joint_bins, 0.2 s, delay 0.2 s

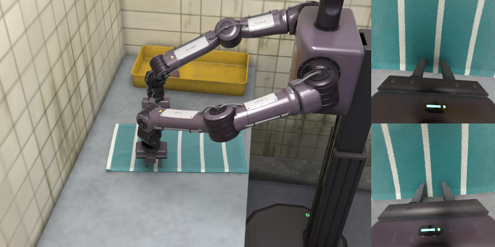R joints 78 0 -125 26 -52 38 34, 634 -81 17, -4 26 -97, 99 12 -1, 41. L joints 75 22 -99 52 -60 10 38, 606 140 18, 3 -26 -97, -99 -13 0, 40. Torso joints 794. Base. Camera 309 1381 1266, 11 -76 -64, -99 -14 0

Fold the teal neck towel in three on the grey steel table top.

128 128 128 128 128 128 128 88 128 127 128 126 128 129 127 92 128 128 128 128
